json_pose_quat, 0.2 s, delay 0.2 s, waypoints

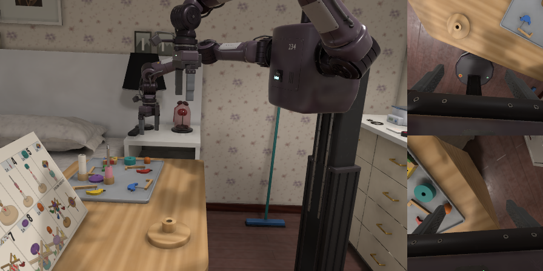R 483 -595 136, 0 3 -100, -71 -71 -2, 110. L 486 32 398, 0 0 -100, 0 -100 0, 110. Base. Camera 733 938 520, -32 -91 -25, -95 32 4
{"right": {"position": [0.483, -0.595, 0.136], "rotation": [0.015, -0.923, 0.384, 0.008], "gripper": 0.110}, "left": {"position": [0.486, 0.032, 0.398], "rotation": [0.001, -1.000, 0.000, 0.001], "gripper": 0.110}, "base": [0.000, 0.000, 0.000]}

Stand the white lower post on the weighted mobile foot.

{"right": {"position": [0.487, -0.600, 0.142], "rotation": [0.000, -0.924, 0.381, 0.003]}, "left": {"position": [0.486, 0.033, 0.399]}}
